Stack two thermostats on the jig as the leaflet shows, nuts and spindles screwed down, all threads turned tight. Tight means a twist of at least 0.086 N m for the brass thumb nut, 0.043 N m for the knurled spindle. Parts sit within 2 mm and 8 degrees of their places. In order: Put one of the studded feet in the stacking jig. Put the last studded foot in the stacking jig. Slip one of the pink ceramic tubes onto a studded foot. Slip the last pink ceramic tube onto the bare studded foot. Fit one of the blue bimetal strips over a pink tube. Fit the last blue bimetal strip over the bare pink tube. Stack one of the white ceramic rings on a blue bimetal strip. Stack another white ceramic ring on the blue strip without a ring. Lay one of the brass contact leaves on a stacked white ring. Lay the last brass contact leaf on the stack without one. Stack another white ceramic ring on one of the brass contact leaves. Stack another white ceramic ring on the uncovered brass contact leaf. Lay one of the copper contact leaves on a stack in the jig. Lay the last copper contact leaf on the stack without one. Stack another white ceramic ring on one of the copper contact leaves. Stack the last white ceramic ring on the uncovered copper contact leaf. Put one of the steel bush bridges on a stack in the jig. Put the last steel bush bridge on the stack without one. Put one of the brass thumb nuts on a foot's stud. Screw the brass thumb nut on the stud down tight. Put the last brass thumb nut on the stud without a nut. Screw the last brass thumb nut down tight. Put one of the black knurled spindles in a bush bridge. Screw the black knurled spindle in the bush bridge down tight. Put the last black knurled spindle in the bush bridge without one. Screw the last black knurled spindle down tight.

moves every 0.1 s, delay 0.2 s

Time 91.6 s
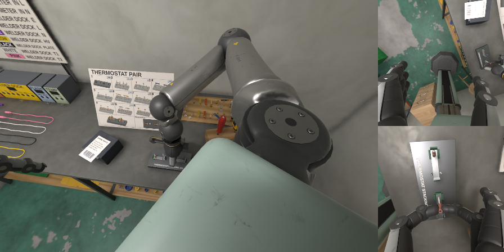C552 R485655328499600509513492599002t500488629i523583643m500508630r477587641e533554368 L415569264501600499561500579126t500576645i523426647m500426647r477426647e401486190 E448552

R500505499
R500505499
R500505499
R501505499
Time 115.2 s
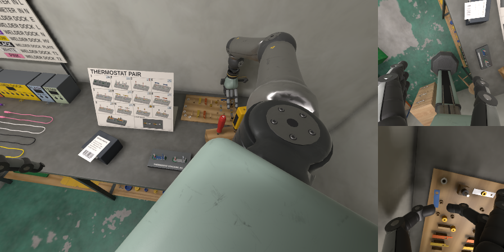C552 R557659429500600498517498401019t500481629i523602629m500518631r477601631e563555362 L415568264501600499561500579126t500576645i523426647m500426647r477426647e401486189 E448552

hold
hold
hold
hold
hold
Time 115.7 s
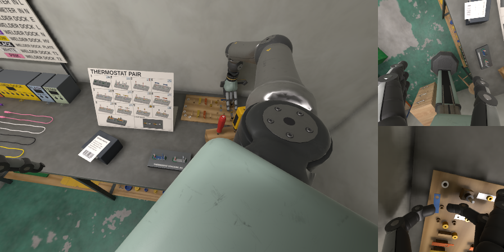C552 R558663429500600499517499401019t500481629i523602629m500518631r477601631e562557362 L415568264501600499561500579126t500576645i523426647m500426647r477426647e401486189 E448552

R499498498
hold
R500498498
hold
hold
R500498498
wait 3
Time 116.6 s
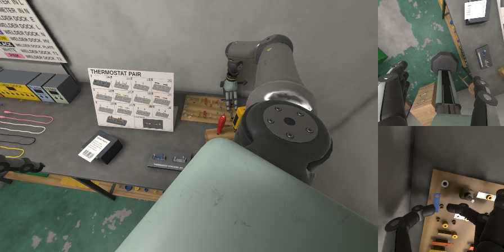C552 R557662429500600499516499401019t500481629i523602629m500518631r477601631e562556362 L415568264501600499561500579126t500576645i523426647m500426647r477426647e401486189 E448552

hold
Rt500501500m500499500r500502498
R501499499m500499499
R501500501t500502499i500498502m500496498r500500499
R501500501t500502500i500501500m500497500r500502498
R501500501t500501499i500499500m500498499r500502498
R501500502501500501500t500499500i500500499m500500501r500504497
R501501502t500499500m500499500
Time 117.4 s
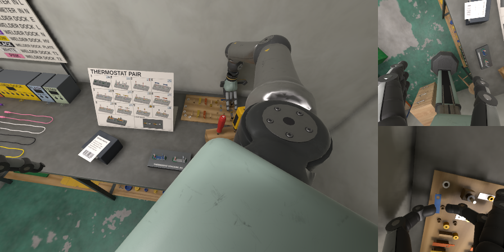C552 R558663430501600499516498401015t500482629i523602630m500515630r477599632e561557362 L415568264501600499561500579126t500576645i523426647m500426647r477426647e401486189 E448552

R501502500t500502499i500501499m500497499r500501499
R501503499t500502500i500504496m500500501r500501499
R500504499i500502498m500501500r500501499
R500504498
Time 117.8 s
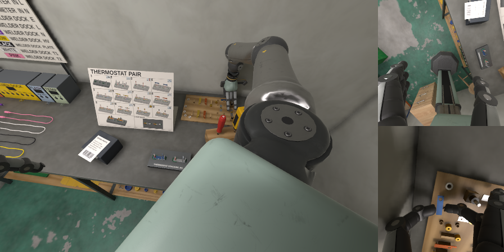C552 R558664431500600499516499401014t500482629i523598633m500514630r477601630e559558363 L415568264501600499561500579126t500576645i523426647m500426647r477426647e401486189 E448552

R500503498m500501500
R500501498i500502498
R500501498i500504497
R500498498i500505496
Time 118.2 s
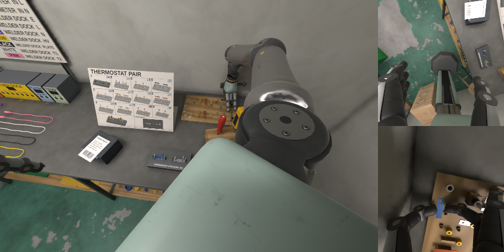C552 R558666431500600499516499401013t500484629i523597634m500514630r477602629e559559363 L415568264501600499561500579126t500576645i523426647m500426647r477426647e401486189 E448552

Ri500505496
Ri500505495
Ri500503497
hold
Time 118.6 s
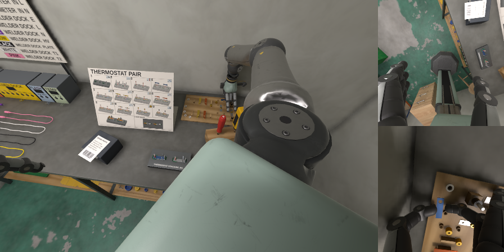C552 R558666431500600499516499401013t500484629i523600631m500514630r477602629e558559363 L415568264501600499561500579126t500576645i523426647m500426647r477426647e402486189 E448552

Ri500502498
R500499499t500503500m500497500
Rt500505500m500495500
hold
Rt500504500m500495500
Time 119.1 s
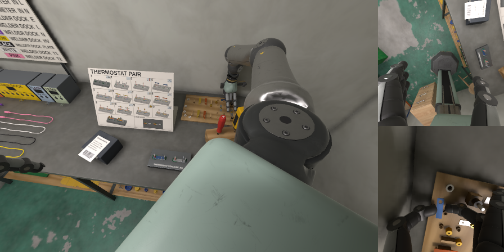C552 R558666431500600499516499401012t500484629i523600631m500514630r477602629e558559363 L415568264501600499561500579126t500576645i523426647m500426647r477426647e401486189 E448552

R500499498t500504500m500495500
Rm500495500
Rt500504500m500496500
Rt500504500
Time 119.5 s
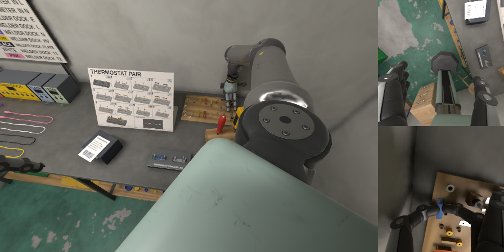C552 R558666431500600499516499401001t500489629i523600631m500508631r477602629e558559363 L415568264501600499561500579126t500576645i523426647m500426647r477426647e401486189 E448552

Rt500501499i500502498m500497498r500499501
Rt500502498i500499501m500495497r500495504
Ri500497503r500494505
Ri500496503r500494505
Ri500496503m500495498r500494505
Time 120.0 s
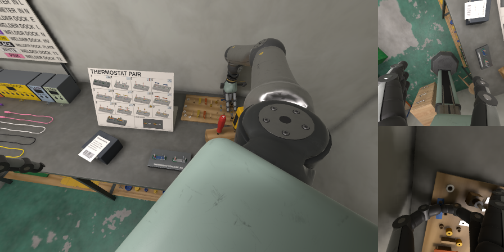C552 R558666431500600499516499401000t500491629i523599632m500506631r477601631e558559363 L415568264501600499561500579126t500576645i523426647m500426647r477426647e401486189 E448552

Ri500496503r500494505
Ri500495504
Rm500496498r500499501
R500499499500500500500t500498500i500500499m500501499r500501500
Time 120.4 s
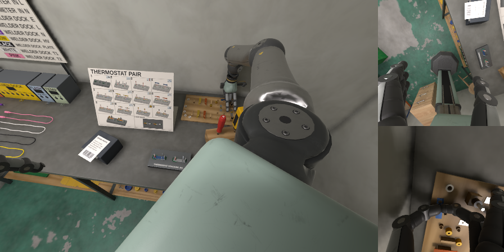C552 R558666431500600499516499401000t500491629i523597634m500505631r477596635e558559363 L415568264501600499561500579126t500576645i523426647m500426647r477426647e401486189 E448552

R500498499t500493501i500502499m500508500r500502498
R501498499500501499500t500491501i500507494m500511500r500506495
Rt500493500i500507494r500507494
R500498498500500500500r500507494
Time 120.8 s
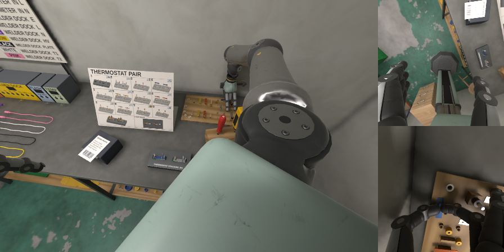C552 R558666431500600498517498401000t500489629i523596635m500507630r477596635e557560363 L415568264501600499561500579126t500576645i523426647m500426647r477426647e401486189 E448552

Ri500502498
hold
hold
hold
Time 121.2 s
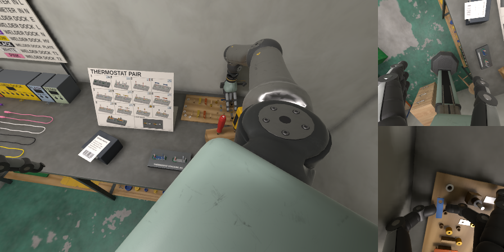C552 R558666431500600498516498401016t500482629i523603629m500516631r477603629e556560364 L415568264501600499561500579126t500576645i523426647m500426647r477426647e401486189 E448552

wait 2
R500500498
hold
R500500499
R500500499
R500501498
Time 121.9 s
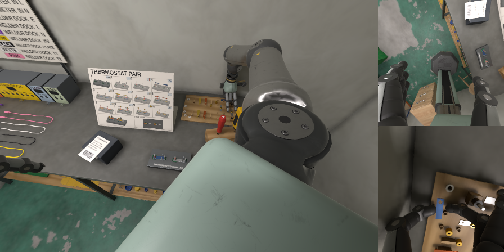C552 R558666431500600498516498401016t500482629i523603629m500516631r477603629e556560364 L415568264501600499561500579126t500576645i523426647m500426647r477426647e401486189 E448552

R500501498
R500498498
hold
hold
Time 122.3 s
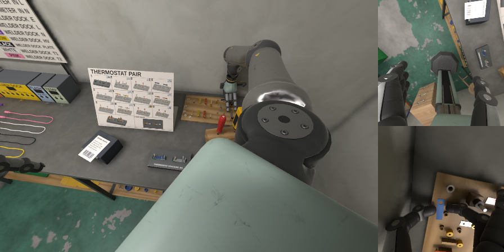C552 R558667431500600498516498401016t500482629i523603629m500516631r477603629e556561364 L415568264501600499561500579126t500576645i523426647m500426647r477426647e401486189 E448552

hold
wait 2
Rt500503500m500498500
R500499498t500506500m500495500
Rm500495500
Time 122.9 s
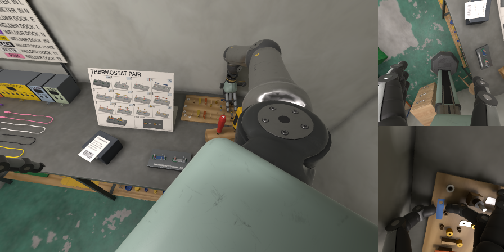C552 R558667431500600498516498401016t500482629i523603629m500516631r477603629e556560364 L415568264501600499561500579126t500576645i523426647m500426647r477426647e401486189 E448552

R500499498t500504500m500495500
Rt500499499m500499499
Rt500501498i500497503m500496497r500498502
Ri500494505m500496497r500495504
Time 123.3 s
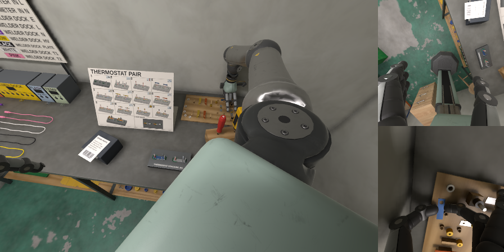C552 R558667431500600498516498401009t500486629i523603629m500513631r477603629e556560364 L415568264501600499561500579126t500576645i523426647m500426647r477426647e402486189 E448552

Rt500502499i500494505m500496498r500494505
Ri500494505r500494505
Ri500494505m500497499r500494505
Ri500494505
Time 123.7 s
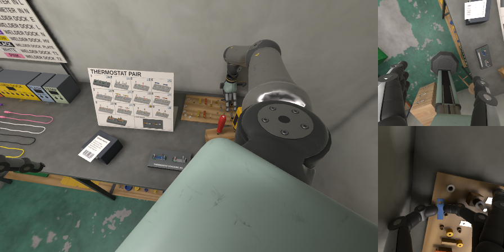C552 R558667431500600498516498401008t500485628i523598633m500511630r477598633e556560364 L415568264501600499561500579126t500576645i523426647m500426647r477426647e402486189 E448552

Rr500497503
Rt500503499i500497502m500497499
hold
Rm500498500
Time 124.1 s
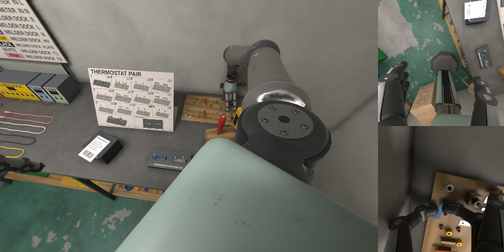C552 R558666431500600497516497401005t500487628i523595635m500509629r477595635e555561364 L415568264501600499561500579126t500576645i523426647m500426647r477426647e402486189 E448552

Rt500502500m500498500
Rr500499501
Rt500502500m500498500
hold
Rt500502500
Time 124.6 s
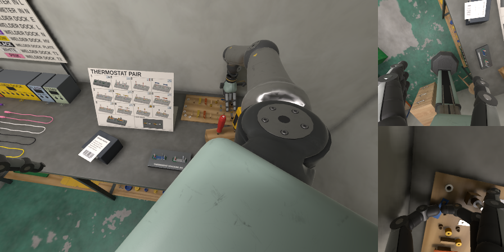C552 R558666431501600496516496401000t500489628i523594636m500506629r477595636e555561364 L415568264501600499561500579126t500576645i523426647m500426647r477426647e402486190 E448552

R500499499500500500500m500498499
Rt500502499
R500499499
Rm500498499
hold
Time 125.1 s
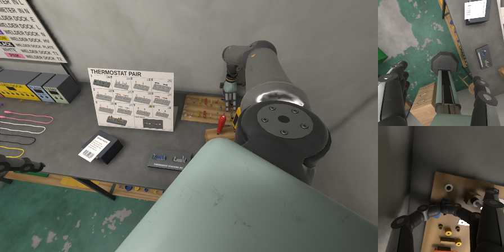C552 R558666430501600495516495401000t500490628i523592637m500506629r477594636e553561364 L415568264501600499561500579126t500576645i523426647m500426647r477426647e402486189 E448552

Ri500502499
R500498499t500500499m500500499r500501499
R500497499t500496501i500506495m500505501r500504496
R500495498t500492502i500506495m500510502r500508493
